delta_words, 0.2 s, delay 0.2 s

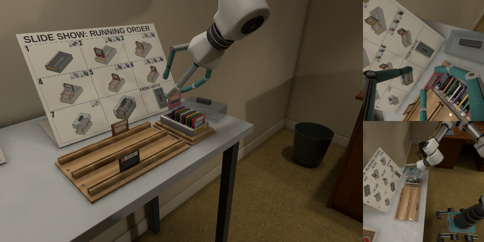R -25 229 672, -51 70 50, 50 71 -49, 56, tips 0 -35 199, 30 17 200, -30 17 199. Base. Camera 350, 0 45 89, 100 0 0

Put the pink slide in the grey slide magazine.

R right 3 down 22 away 1 tipaway 0 close 15t500500500i496499500m504500500 B500500500
